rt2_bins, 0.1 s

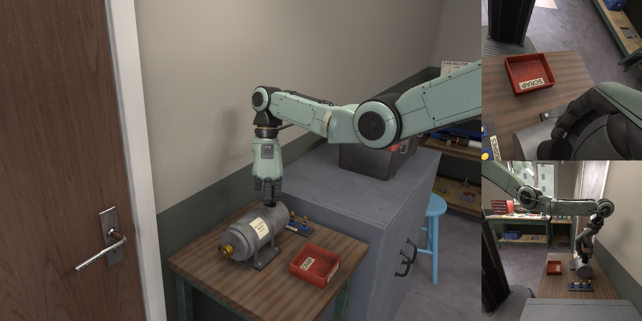R 712 88 157, 29 -18 -94, -78 53 -34, 31, tips 18 30 149, 31 80 149, 8 80 149, -14 52 68. Camera -16 660 673, 77 -49 -41, -54 -84 1

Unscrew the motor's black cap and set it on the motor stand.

0 128 128 128 128 128 140 189 128 125 128 128 130 128 128 130 128 128 128 128
